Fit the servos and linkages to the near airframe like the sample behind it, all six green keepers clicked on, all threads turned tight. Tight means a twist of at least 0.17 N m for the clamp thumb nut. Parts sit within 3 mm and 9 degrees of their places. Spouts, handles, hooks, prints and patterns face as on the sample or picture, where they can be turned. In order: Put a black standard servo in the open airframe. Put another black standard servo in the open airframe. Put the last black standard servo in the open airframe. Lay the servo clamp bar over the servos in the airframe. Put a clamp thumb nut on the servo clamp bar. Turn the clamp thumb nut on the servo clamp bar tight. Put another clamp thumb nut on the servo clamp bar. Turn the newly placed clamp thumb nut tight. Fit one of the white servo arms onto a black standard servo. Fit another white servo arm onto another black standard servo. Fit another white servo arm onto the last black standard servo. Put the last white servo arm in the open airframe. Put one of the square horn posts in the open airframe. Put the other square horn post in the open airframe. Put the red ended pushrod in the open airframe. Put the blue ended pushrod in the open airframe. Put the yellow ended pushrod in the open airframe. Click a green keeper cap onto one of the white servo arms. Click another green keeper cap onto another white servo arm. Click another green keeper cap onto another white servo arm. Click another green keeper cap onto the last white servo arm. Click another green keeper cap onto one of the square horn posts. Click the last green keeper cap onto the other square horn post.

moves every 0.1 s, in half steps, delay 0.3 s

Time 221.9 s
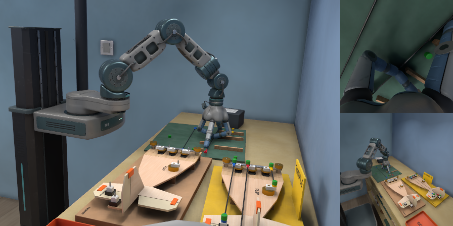C514 R551614597500600499593499464000t500493628i627500635m500508628r375500637e499501580

R500460500i493500505r506500505
R500474500i493500505r507500505
R500490500i493500505r507500505
Ri493500505r503500502
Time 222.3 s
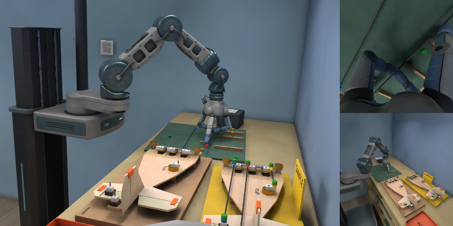C514 R551607597501600500593499464000t500493628i619500642m500508628r384500645e497498579

Ri493500505r502500501
R499496498i493500504r501500501
R497480492
R491462482500502500500
